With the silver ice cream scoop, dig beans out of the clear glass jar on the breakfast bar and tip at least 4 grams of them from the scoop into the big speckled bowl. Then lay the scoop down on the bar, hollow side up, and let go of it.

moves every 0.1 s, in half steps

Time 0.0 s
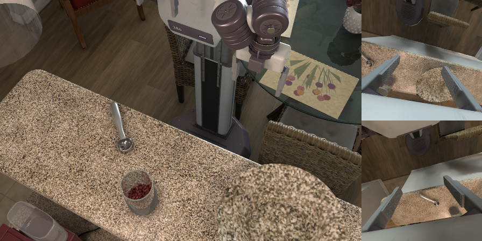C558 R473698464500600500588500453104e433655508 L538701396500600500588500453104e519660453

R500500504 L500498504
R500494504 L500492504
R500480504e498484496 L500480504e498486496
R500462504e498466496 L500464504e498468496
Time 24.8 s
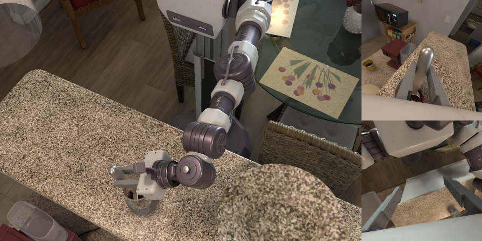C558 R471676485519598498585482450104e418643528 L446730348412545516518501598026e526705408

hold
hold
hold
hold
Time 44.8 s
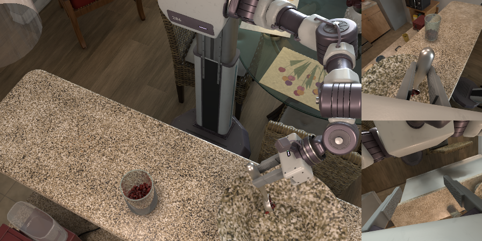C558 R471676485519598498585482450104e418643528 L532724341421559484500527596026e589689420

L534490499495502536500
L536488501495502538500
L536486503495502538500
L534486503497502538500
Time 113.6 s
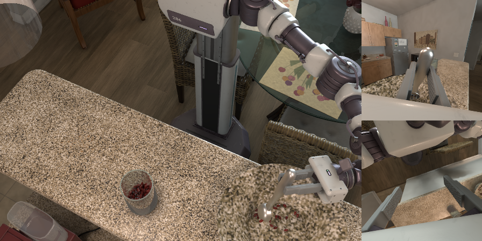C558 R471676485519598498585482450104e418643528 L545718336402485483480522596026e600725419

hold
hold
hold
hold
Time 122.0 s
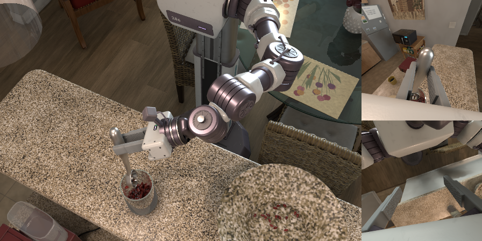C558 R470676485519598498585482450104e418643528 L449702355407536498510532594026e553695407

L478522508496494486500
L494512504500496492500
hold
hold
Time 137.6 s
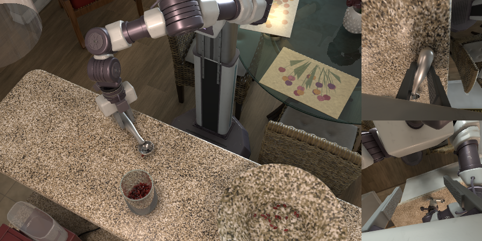C558 R471676485519598498585482450104e418643528 L445767407513597481582500557026e492679439

L502500502
L502500502500500500511
hold
L504498502500502502520
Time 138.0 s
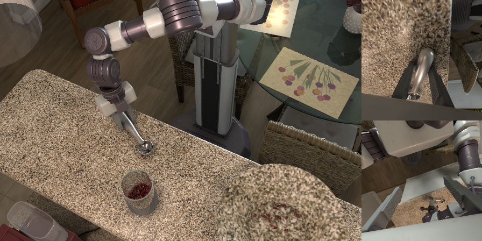C558 R470676485520598498585482450104e418643528 L444767408513597481582500557038e492679439

L506494502
L506490502500500500514
L506476502
L504458502500500500513
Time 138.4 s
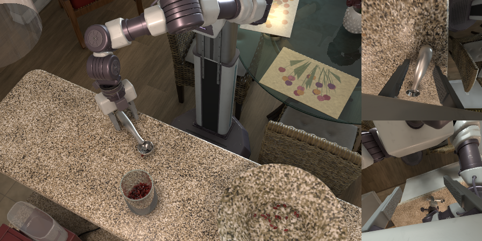C558 R470676485520598498585482450104e418643528 L445763408513597481582500557057e493677439

L504434502
L504418502500500500510
L504416504
L504422502e489472548
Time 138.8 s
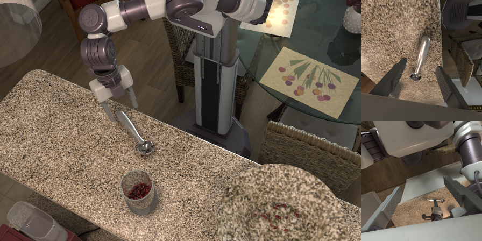C558 R470676485520598498585482450104e418643528 L445746408513597481582500557070e493670447

L504452502e491482534
hold
L504500500
hold
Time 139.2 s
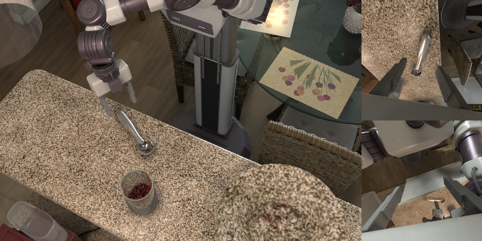C558 R470676485520598498585482450104e418643527 L445742408513597481582500557070e492667451

hold
hold
hold
hold
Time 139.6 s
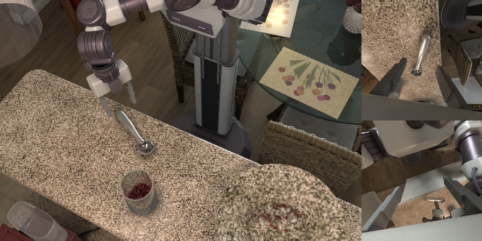C558 R470676485520598498585482450104e418643528 L445742408513597481582500557070e492667451

hold
hold
hold
hold
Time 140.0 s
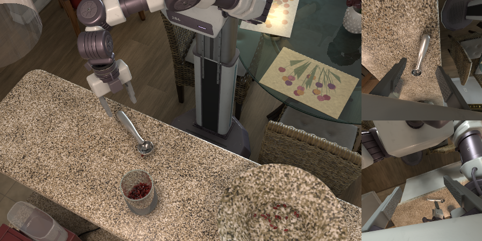C558 R470676485520598498585482450104e418643528 L445742408513597481582500557070e492667451

hold
hold
hold
hold
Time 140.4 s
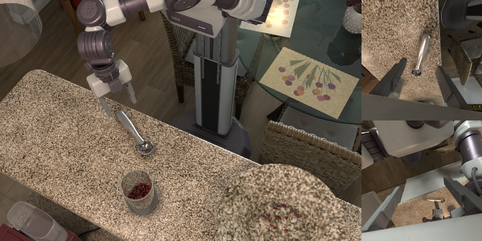C558 R470676485520598498585482450104e418643528 L445742408513597481582500557070e492667451

done
